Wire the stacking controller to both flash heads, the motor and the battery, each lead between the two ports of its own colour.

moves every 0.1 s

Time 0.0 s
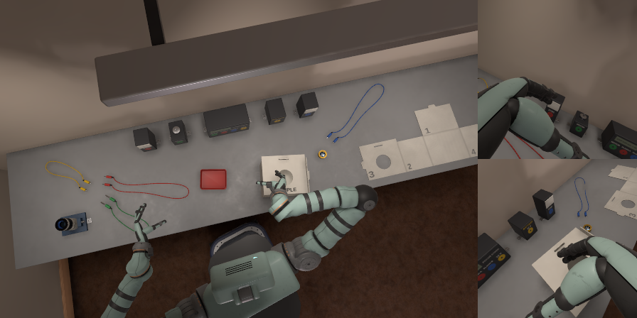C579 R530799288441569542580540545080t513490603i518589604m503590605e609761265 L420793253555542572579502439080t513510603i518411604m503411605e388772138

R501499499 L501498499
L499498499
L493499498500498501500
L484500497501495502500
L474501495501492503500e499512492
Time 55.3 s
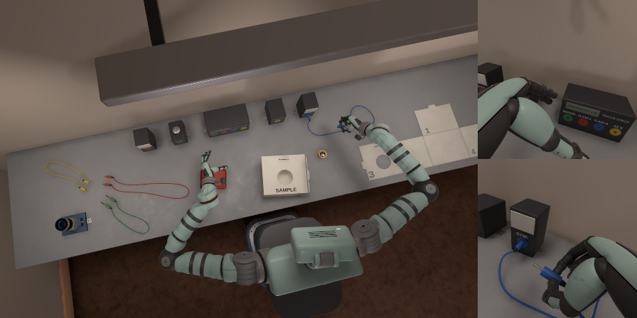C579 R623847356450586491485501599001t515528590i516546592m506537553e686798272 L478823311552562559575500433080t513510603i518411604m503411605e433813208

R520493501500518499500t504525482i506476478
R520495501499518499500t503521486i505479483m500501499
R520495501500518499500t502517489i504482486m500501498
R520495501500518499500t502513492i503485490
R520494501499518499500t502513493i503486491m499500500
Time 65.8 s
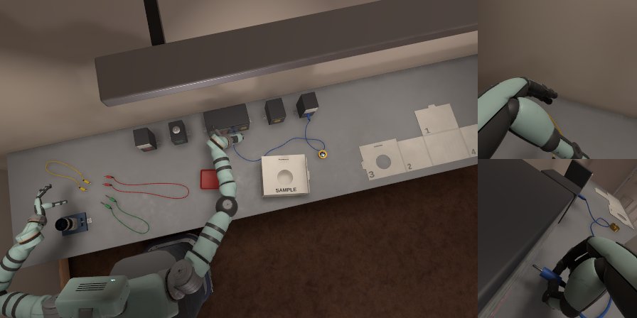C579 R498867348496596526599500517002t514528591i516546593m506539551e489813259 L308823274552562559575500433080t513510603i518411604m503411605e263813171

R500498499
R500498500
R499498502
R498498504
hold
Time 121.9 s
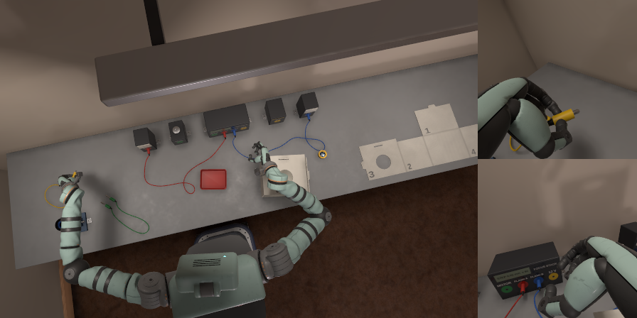C579 R518822321427562529537500593015t514520590i514559591m505537562e594834250 L320838297507590543599500485001t514472590i515453592m506463553e351802200

B499428500
B500427501
B500426501
B499426500
B499426500
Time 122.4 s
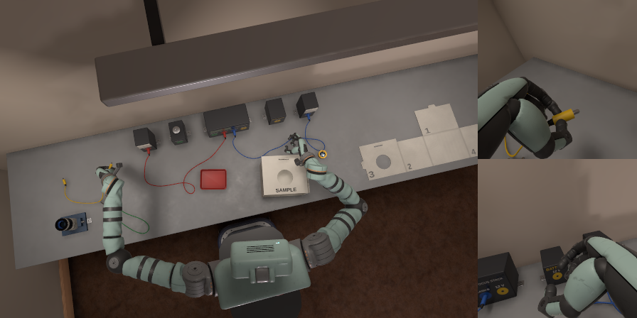C579 R558822331427562528537501593015t514520590i514559591m505537562e634834260 L360838306507590543599499485001t514472590i515453592m506463553e391802209

B499426501
B499425501
B500426500
B500426500
B499427501
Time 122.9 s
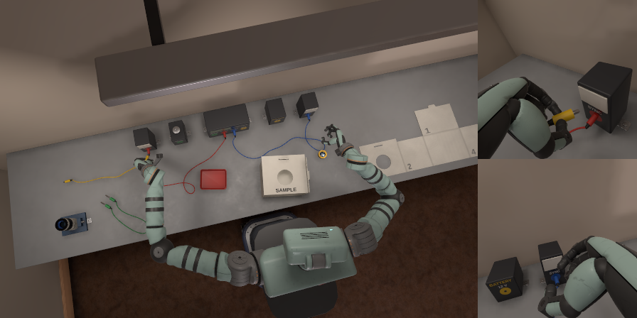C579 R598822340427562528536500593015t514520590i514559591m505537562e674834270 L400838316507590543599500485001t514472590i515453592m506463553e431802218

B499427501
B499428500
B499429500
B500430501
B500431501
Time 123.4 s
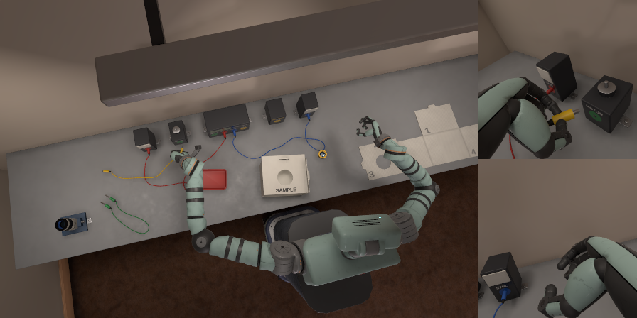C579 R637822350427562528536500593015t514520590i514559591m505537562e713834279 L439838324507590543599500485001t514472590i515453592m506463553e470802227

B500433500
B499435500
B499436501
B499437501
B500439500
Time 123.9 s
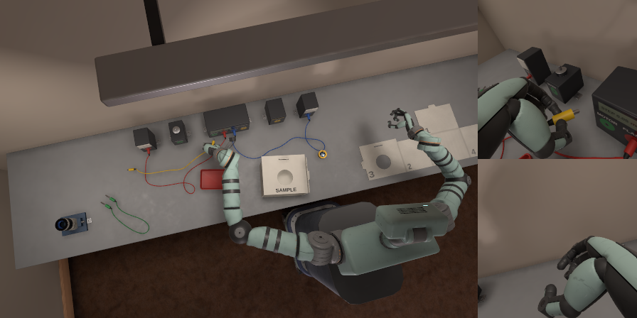C579 R669822357426562528536500593015t514520590i514559591m505537562e749834288 L471838332507590543599500486001t514472590i515453592m506463553e506802235

B500442500
B499444500
B499446501
B500449501
B500451500
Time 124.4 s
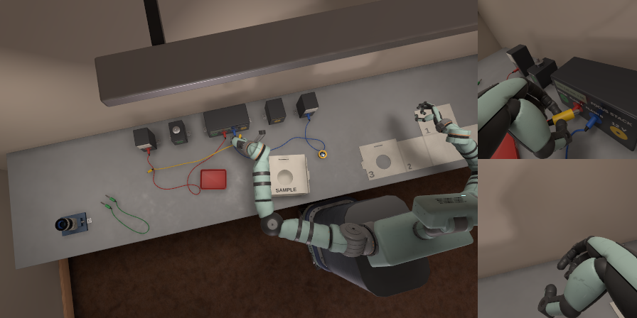C579 R702822366426562528536500593015t514520590i514559591m505537562e779834296 L505838340506590543599500486001t514472590i515453592m506463553e536802243

B500454500
B500457500
B499459500
B499462501
B500466501
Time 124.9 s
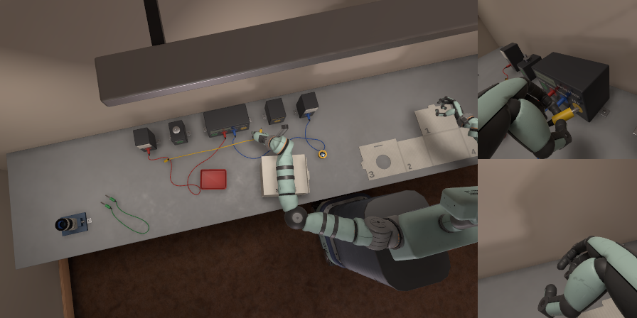C579 R725822372426562528536501593015t514520590i514559591m505537562e802834301 L528838345506590543599500486001t514471590i516454592m506463553e559802248

B500469500
B500471500
B500475500
B500478500
B500481500
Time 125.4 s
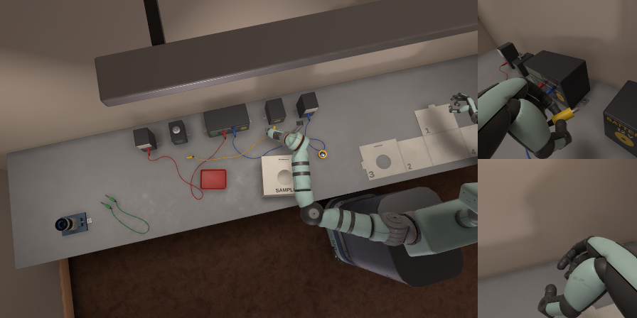C579 R740822375426562528536501593015t514520590i514559591m505537562e817834305 L543838349506590543599500486001t514471590i516454592m506463553e574802252

B500485500
B499488500
B499492500
B500495500
hold
